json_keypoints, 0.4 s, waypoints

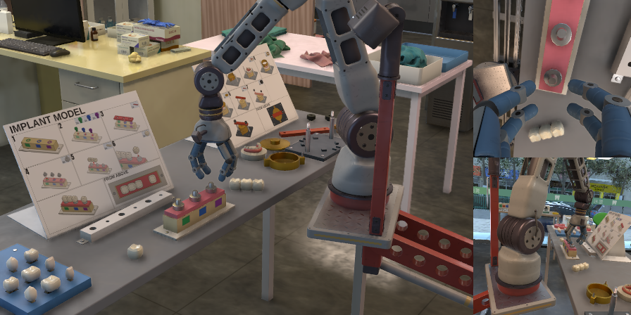R 653 180 101, -6 4 -100, 99 -13 -6, 42, tips 18 -29 147, 18 29 146, -18 28 146, -18 -28 146. Base. Camera 82 1785 826, 28 -88 -37, -95 -30 0
{"arm": {"points": [659.6, 175.5, 220.7, 622.1, 184.0, 102.9, 683.1, 175.7, 99.1], "thumb": [18.3, -28.7, 146.6], "index": [18.4, 28.9, 146.3], "middle": [-18.4, 28.5, 146.4], "ring": [-18.4, -28.4, 146.3]}, "base": [0.0, 0.0, 0.000]}

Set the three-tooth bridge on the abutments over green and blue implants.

{"arm": {"points": [644.3, 115.2, 213.5, 616.8, 95.8, 94.3, 662.3, 137.9, 93.0], "thumb": [18.0, -29.4, 146.5], "index": [18.4, 28.7, 146.3], "middle": [-18.4, 28.2, 146.0], "ring": [-18.4, -28.1, 145.9]}}
